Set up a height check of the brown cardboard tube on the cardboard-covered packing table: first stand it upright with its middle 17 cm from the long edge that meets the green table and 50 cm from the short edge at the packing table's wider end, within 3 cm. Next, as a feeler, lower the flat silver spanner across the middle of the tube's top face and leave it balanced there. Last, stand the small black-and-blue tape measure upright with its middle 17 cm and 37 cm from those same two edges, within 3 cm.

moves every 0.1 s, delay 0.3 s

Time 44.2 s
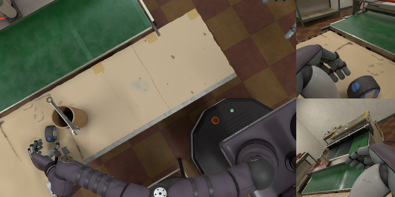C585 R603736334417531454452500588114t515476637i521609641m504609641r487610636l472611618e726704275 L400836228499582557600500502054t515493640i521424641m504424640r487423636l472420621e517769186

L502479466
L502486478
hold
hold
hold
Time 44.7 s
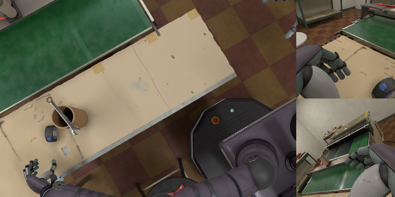C585 R603736334417531454452500588114t515476637i521609641m504609641r487610636l472611618e726703275 L401826209499582557600500502054t515493640i521424641m504424640r487423636l472420621e519768181

hold
L501498500
hold
hold
hold
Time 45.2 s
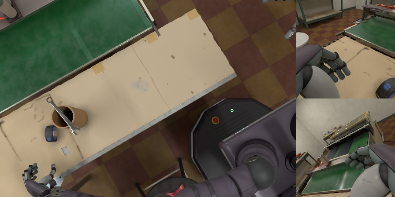C585 R603736334417531454452500588114t515476637i521609641m504609641r487610636l472611618e726703275 L401825208499582557600500502054t515493640i521424641m504424640r487423636l472420621e519768181

hold
hold
hold
hold
hold
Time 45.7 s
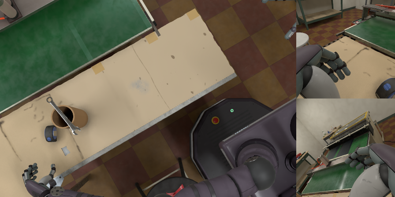C585 R603736334417531454452500588114t515476637i521609641m504609641r487610636l472611618e726703275 L401825208499582557600500502054t515493640i521424641m504424640r487423636l472420621e519768181

done
